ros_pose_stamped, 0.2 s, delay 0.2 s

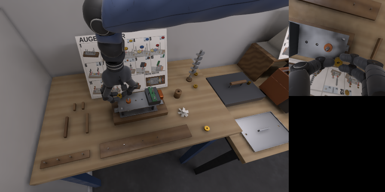R 900 -39 92, 0 0 -100, 3 100 0, 10, tips 0 -17 157, 15 16 159, -15 15 159. Base. Camera 530 34 588, 53 -28 -80, -42 -91 4
pose: {position: {x: 0.9004, y: -0.0392, z: 0.0916}, orientation: {x: 0.013, y: 1.000, z: 0.001, w: 0.001}}
gripper: {position: 0.0105}
thumb: {thumb_x: 0.0000, thumb_y: -0.0171, thumb_z: 0.1574}
index: {index_x: 0.0152, index_y: 0.0164, index_z: 0.1589}
middle: {middle_x: -0.0152, middle_y: 0.0153, middle_z: 0.1588}
base: {forward: 0.0000, left: 0.0000, turn_left: 0.000}

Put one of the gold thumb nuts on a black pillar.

pose: {position: {x: 0.9009, y: -0.0394, z: 0.0911}, orientation: {x: 0.014, y: 1.000, z: 0.001, w: 0.001}}
gripper: {position: 0.0166}
thumb: {thumb_x: 0.0000, thumb_y: -0.0208, thumb_z: 0.1584}
index: {index_x: 0.0152, index_y: 0.0202, index_z: 0.1593}
middle: {middle_x: -0.0152, middle_y: 0.0191, middle_z: 0.1592}
